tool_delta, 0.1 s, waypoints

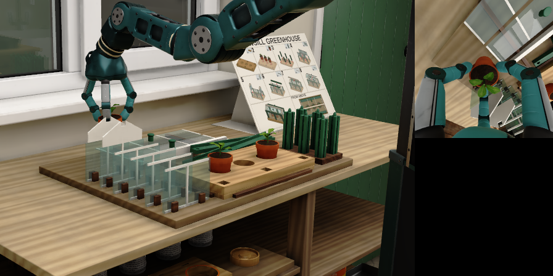R -216 346 1491, 5 100 6, 89 -1 -45, 49, tips 0 -32 152, 29 16 152, -29 17 152. Base. Camera 1380, 1 25 97, 100 -3 0

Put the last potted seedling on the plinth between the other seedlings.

R529539494500500500485t500511497i486492495m513492496 B500500500
